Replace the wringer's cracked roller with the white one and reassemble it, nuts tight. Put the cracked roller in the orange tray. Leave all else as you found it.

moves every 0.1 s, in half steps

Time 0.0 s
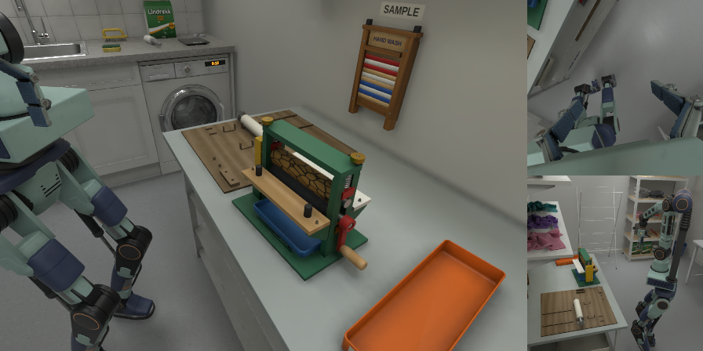C535 R403555341500600500488500401138e357439401

hold
B501498503
B505494512
B511489524
B517483537
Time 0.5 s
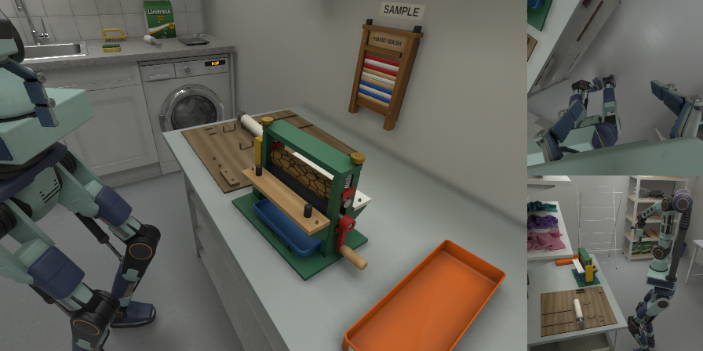C535 R409555341500600499493499400138e359439399

B522478547
B526474555
B530470563
B532468568
B533467571
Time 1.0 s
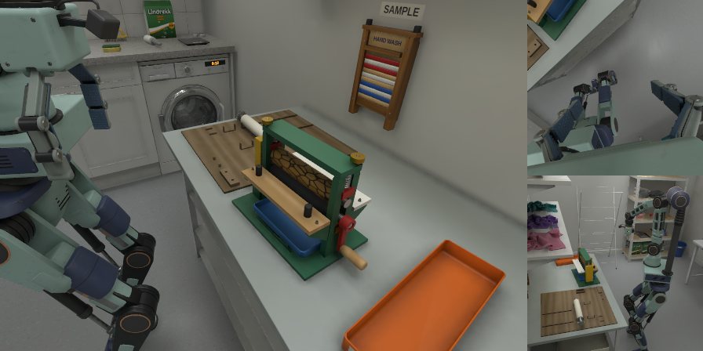C535 R437555340500600500516500401138e374439386

B533468572
B534468572
B532469568
B529471561
B525474555
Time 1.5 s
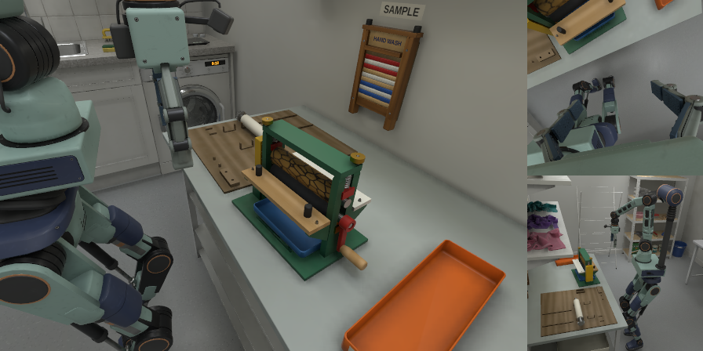C535 R468555348500600500541500409138e396439376

B521479546
B516484536
B511488525
B506494513
hold
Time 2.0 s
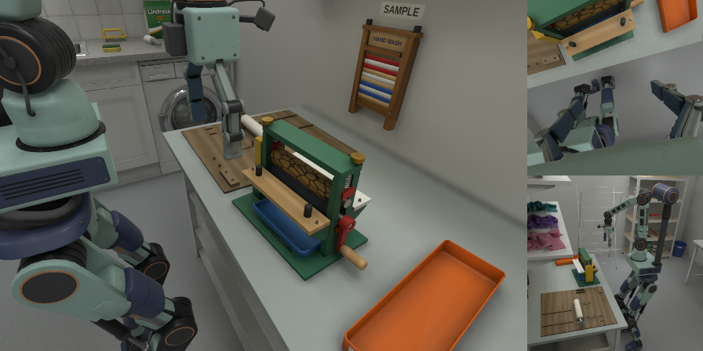C535 R479555353500600500550500413138e406439373

hold
hold
hold
hold
R502500506500502500460
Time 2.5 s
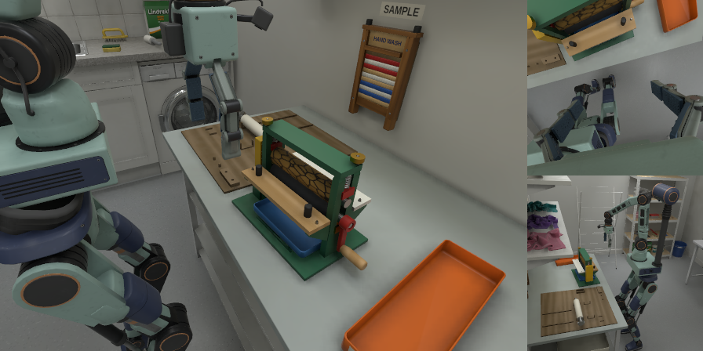C535 R479555353500600500549500413138e406439373

R510504529500514500460
R521508559500532500460
R530514584500550500460
R533516598500564500460
R536518604500576500471
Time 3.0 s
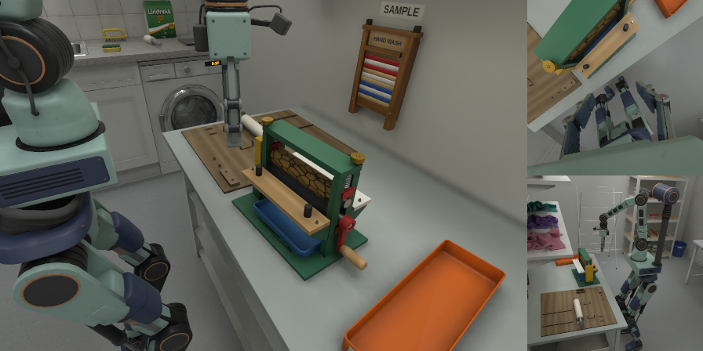C535 R486558373500600499509499400083e411440376

R536518604502584500500
R535520602502584500500
R537522602502584498500
R537528602502580498500
R535534598500574500500
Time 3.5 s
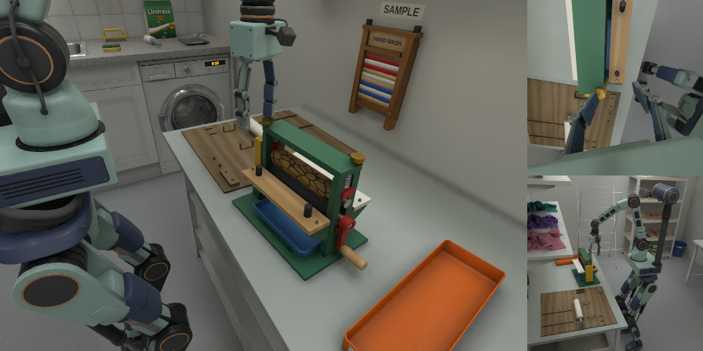C535 R496564401500600499437499422076e425443386

R531544588500560500500
R526554578502544498500
R517546547502524498500
R503540520
R502518504
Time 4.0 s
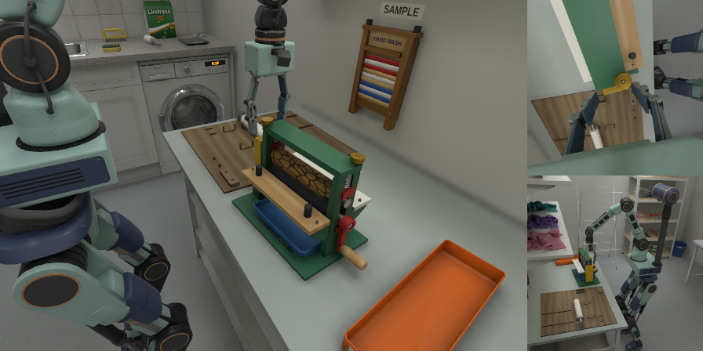C535 R501575415499600499418499443076e436449397

hold
hold
hold
R502518498502500498500
R502536496
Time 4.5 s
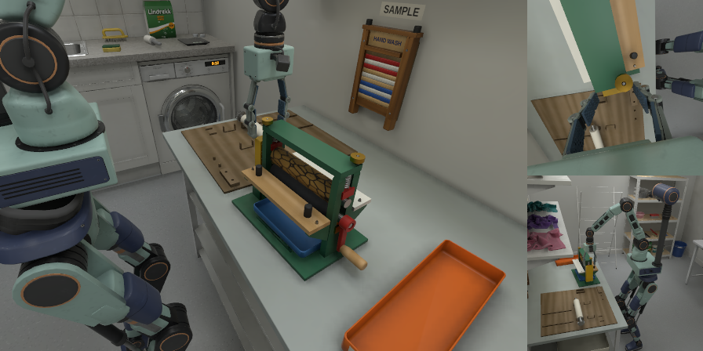C535 R501578414501600501418501443076e437449397

R502540496
R500534500
R500520500
hold
hold
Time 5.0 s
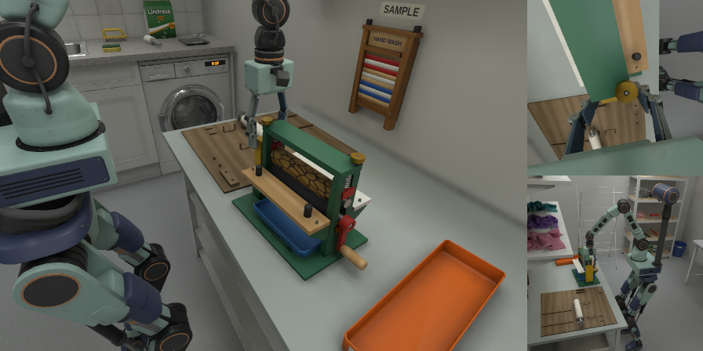C535 R501584414500600501418501442076e441452399

R500498500500502500472
hold
R500500500
hold
hold
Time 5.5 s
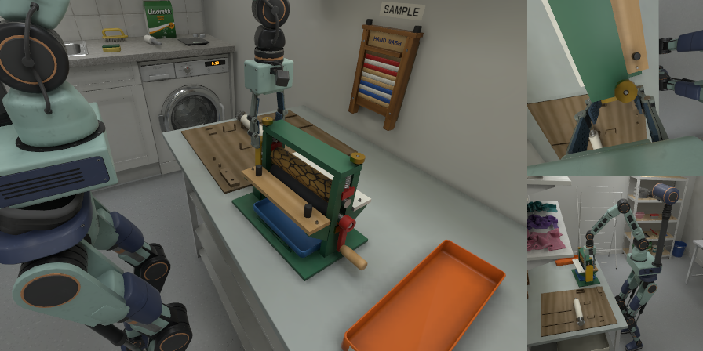C535 R501584414500600501418501443059e441452399

hold
hold
hold
R500486500
R500470500
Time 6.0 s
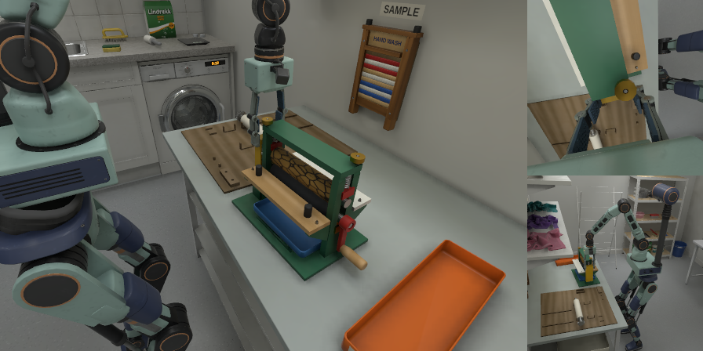C535 R501582414500600501418501443059e440451398

R500460500
R500458502
R496464508
R489472513
R483482523
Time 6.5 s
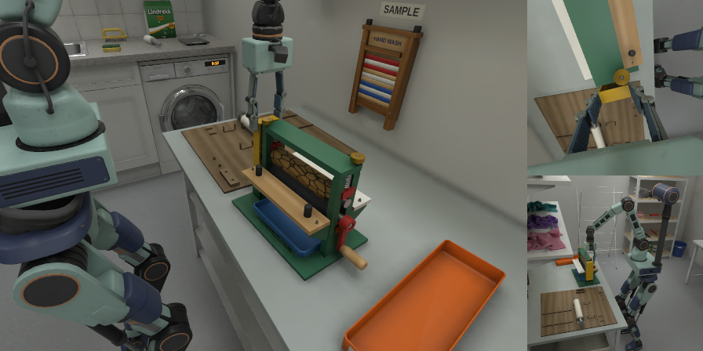C535 R500573416501600501418501443059e434448396

R478490533
R479492555500502500500
R484490575500504500500
R507496591500506500500
R533506596500510500500
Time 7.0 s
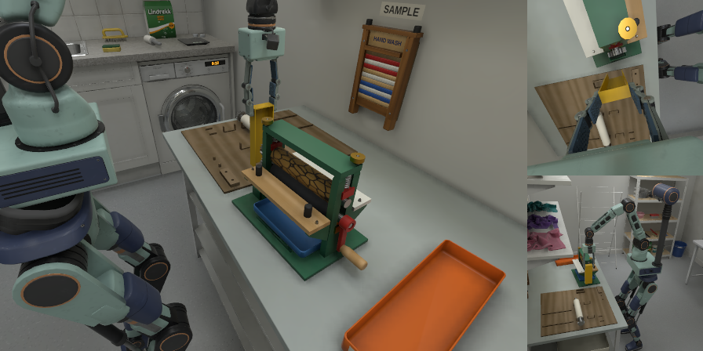C535 R498571435501600500416501446059e433449402

R553518587502510502500
R558526577502508500500
R541530550
R521530527
R510518509
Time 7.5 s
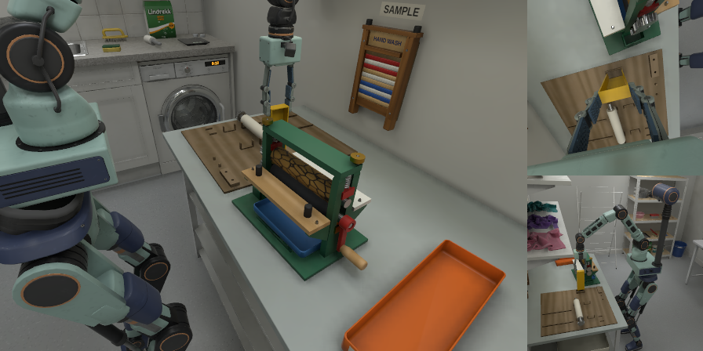C535 R509578450500600500413500450059e444460414

hold
hold
hold
R500504502500502500500
R500512502
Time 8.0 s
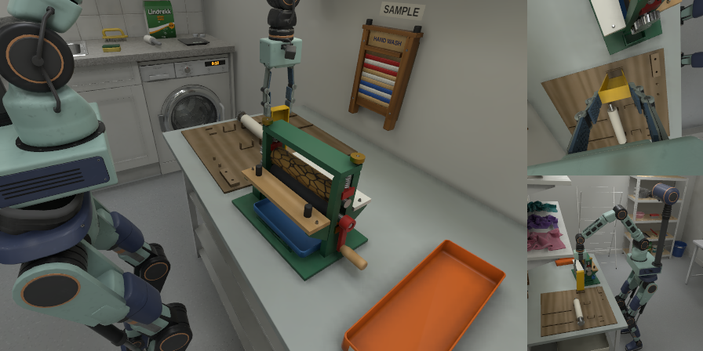C535 R509579450500600501413501451059e444460414

R498520502
R498526500
R500526500
R500522500
R500512498
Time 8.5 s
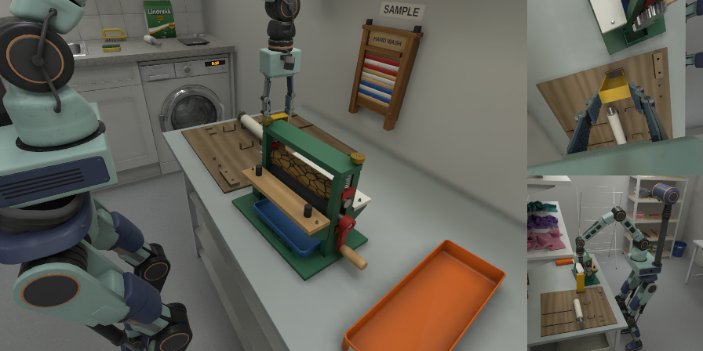C535 R509585450500600501413501451059e446463416

hold
hold
hold
R500502500498500500517
hold
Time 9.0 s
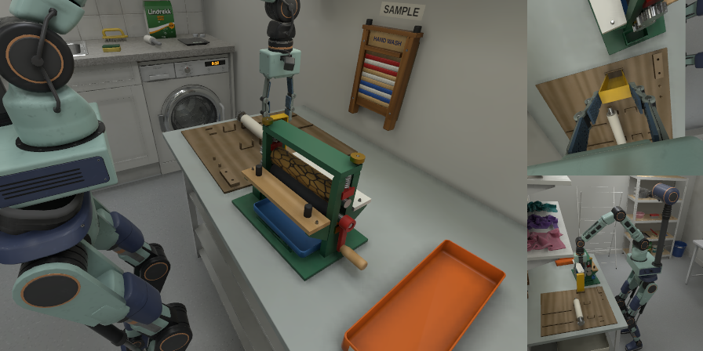C535 R509585450500600500413500451066e446463416

hold
hold
R500480500
R500448502
R499428490502500500464
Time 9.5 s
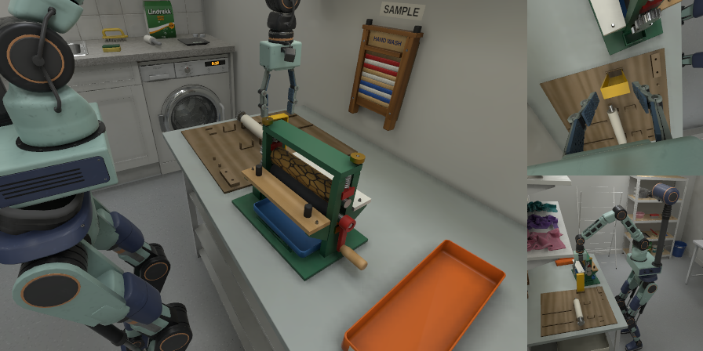C535 R509578450501600500413501451076e444461415

R494430468
R491438441
R490442423498498500500
R487448411
R485454407500498502500
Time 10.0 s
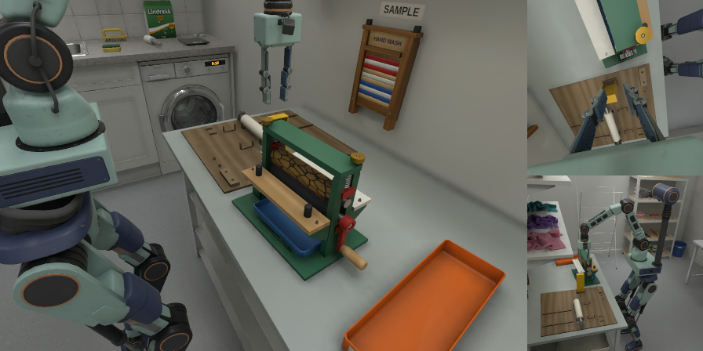C535 R506562431501600501413501450040e435450403

R485458403500498502500
R485466401
R485482409498498502500
R488502421
R493516446498498500500
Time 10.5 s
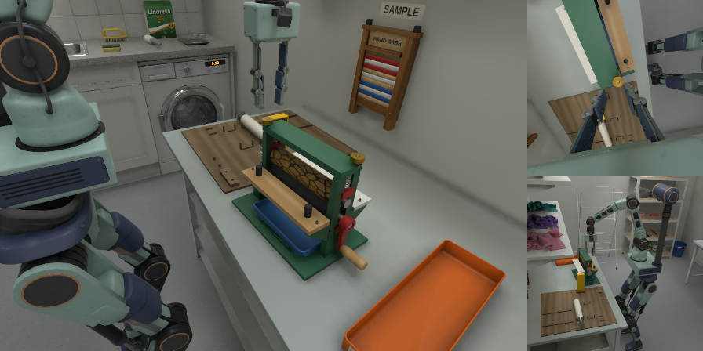C535 R502557407500600501414501449040e427444390

R498524472
R499522490
hold
hold
hold
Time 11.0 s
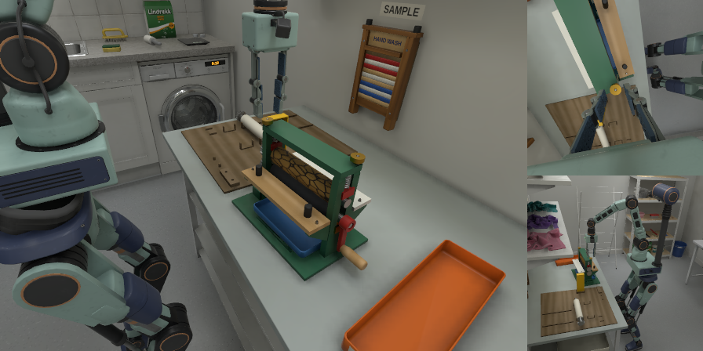C535 R501561405501600500414500448040e428444390

R500512502
R500524502
R498526500
R500520500
R500512500
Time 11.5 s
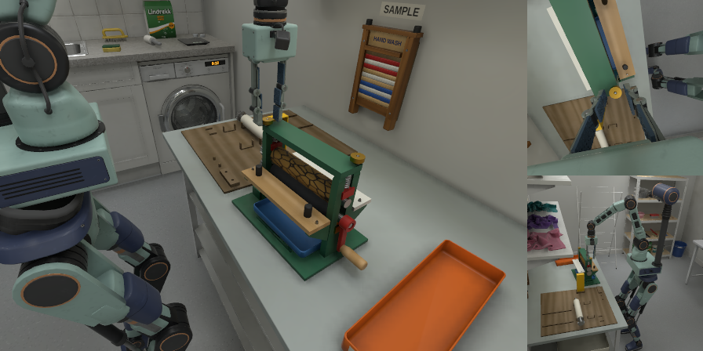C535 R501566405500600500414500448040e430445391

hold
hold
R500498500500500500460
hold
hold
hold
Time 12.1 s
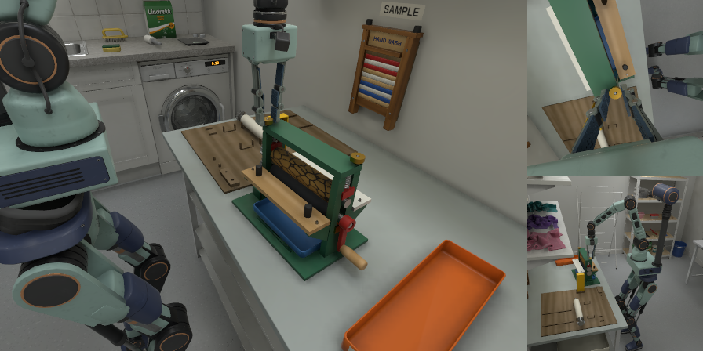C535 R501566405500600500414500448026e430446391

hold
hold
hold
hold
R502500500500456500500
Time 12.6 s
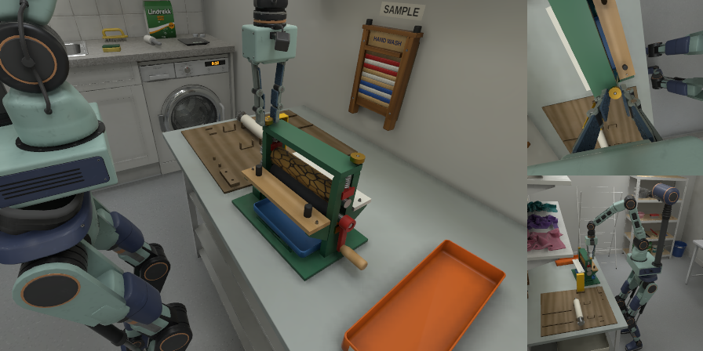C535 R501566405500600500414500448025e430446391

R502500500500410500500
R502500500500392500500
R502500500500390500500
R502500500500390500500
R502500500500390500500
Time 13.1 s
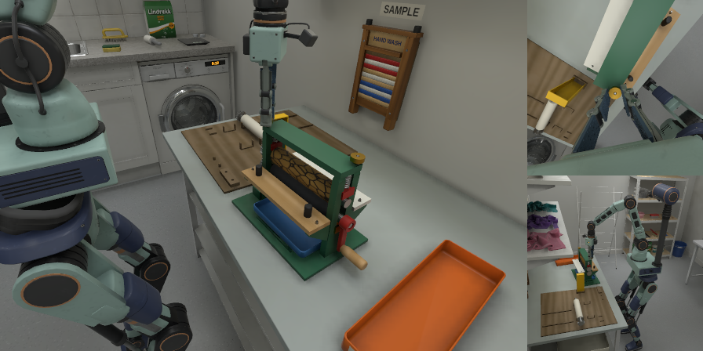C535 R501566405500600500492500400025e431445388

R502500500500392500500
R502500500500400500500
R502500500500436500500
R502500500500476500500
hold
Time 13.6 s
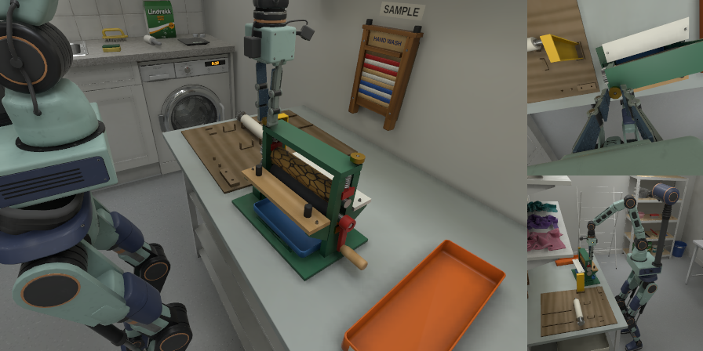C535 R501566405500600500557500418025e432445386

hold
R500500500500500500510
R502500504500500500504
R509500519
R519500527
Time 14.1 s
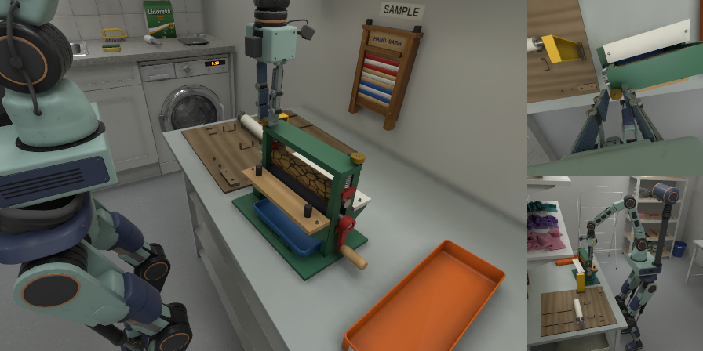C535 R502566406500600500558499418030e433446387

R523500513
R515500489
R482500461
R450500457
R447500471
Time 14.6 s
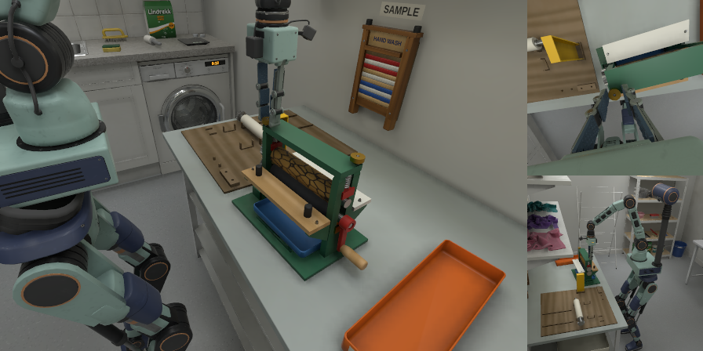C535 R500566404500600500558500418030e431445385

R474500505
R516500537
R550500543
R549502529
R522502495
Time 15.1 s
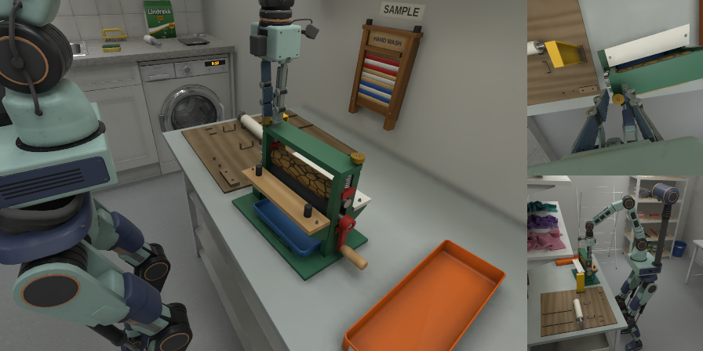C535 R505566408500600499557499418030e435447388

R482498463502500500500
R450498455
R451498473
R476498505
R516500537
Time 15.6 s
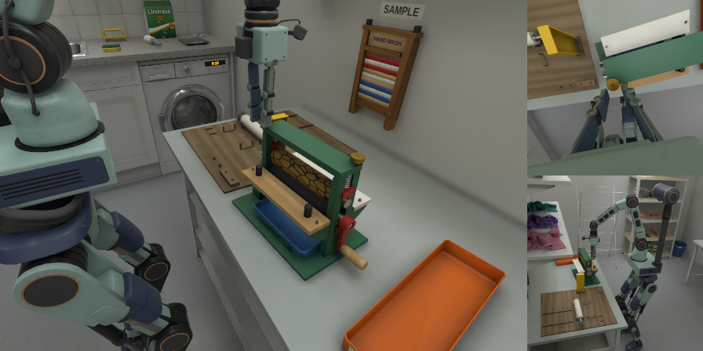C535 R497565403500600500557500418030e428444384

R548502543
R549502529
R524502497
R484498463
R452498455
